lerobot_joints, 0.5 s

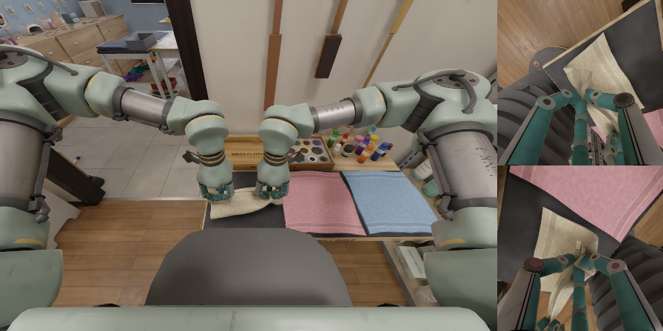R joints 101 24 -104 120 -109 92 66, 376 -66 93, -8 0 -100, -100 0 8, 8, tips 0 -17 144, 8 3 143, -10 4 143. L joints 108 26 -108 125 -103 86 69, 358 83 112, -8 0 -100, 100 0 -8, 1, tips 0 15 145, 5 -3 144, -5 -1 143. Torso joints 268. Base. Head 0 49. Camera 104 0 541, 66 0 -75, 0 -100 0
{"right_j1.pos": 100.8, "right_j2.pos": 24.1, "right_j3.pos": -103.8, "right_j4.pos": 120.0, "right_j5.pos": -108.7, "right_j6.pos": 91.8, "right_j7.pos": 65.8, "right_grip.pos": 6, "right_thumb_x.pos": 0.0, "right_thumb_y.pos": -17.3, "right_thumb_z.pos": 144.2, "right_index_x.pos": 7.9, "right_index_y.pos": 2.6, "right_index_z.pos": 143.0, "right_middle_x.pos": -9.6, "right_middle_y.pos": 3.6, "right_middle_z.pos": 143.3, "left_j1.pos": 107.6, "left_j2.pos": 26.2, "left_j3.pos": -107.9, "left_j4.pos": 125.1, "left_j5.pos": -103.1, "left_j6.pos": 86.2, "left_j7.pos": 69.1, "left_grip.pos": 1, "left_thumb_x.pos": 0.0, "left_thumb_y.pos": 15.1, "left_thumb_z.pos": 144.7, "left_index_x.pos": 4.9, "left_index_y.pos": -3.4, "left_index_z.pos": 143.7, "left_middle_x.pos": -4.9, "left_middle_y.pos": -1.2, "left_middle_z.pos": 143.3, "t1.pos": 268.3, "forward.pos": 0.0, "left.pos": 0.0, "turn_left.pos": 0.0, "pan.pos": 0.0, "tilt.pos": 48.6}

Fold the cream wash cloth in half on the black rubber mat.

{"right_j1.pos": 98.4, "right_j2.pos": 25.0, "right_j3.pos": -103.1, "right_j4.pos": 124.7, "right_j5.pos": -107.7, "right_j6.pos": 91.6, "right_j7.pos": 69.4, "right_grip.pos": 13, "right_thumb_x.pos": 0.0, "right_thumb_y.pos": 6.0, "right_thumb_z.pos": 130.5, "right_index_x.pos": -20.9, "right_index_y.pos": -12.0, "right_index_z.pos": 118.9, "right_middle_x.pos": 19.4, "right_middle_y.pos": -11.3, "right_middle_z.pos": 119.3, "left_j1.pos": 105.3, "left_j2.pos": 25.6, "left_j3.pos": -106.4, "left_j4.pos": 129.0, "left_j5.pos": -101.5, "left_j6.pos": 86.0, "left_j7.pos": 73.4, "left_grip.pos": 18, "left_thumb_x.pos": 0.0, "left_thumb_y.pos": -9.1, "left_thumb_z.pos": 129.8, "left_index_x.pos": -23.8, "left_index_y.pos": 13.7, "left_index_z.pos": 117.8, "left_middle_x.pos": 22.9, "left_middle_y.pos": 13.2, "left_middle_z.pos": 118.3, "t1.pos": 268.3, "forward.pos": -0.1, "left.pos": 0.0, "turn_left.pos": 0.0, "pan.pos": -0.1, "tilt.pos": 48.6}
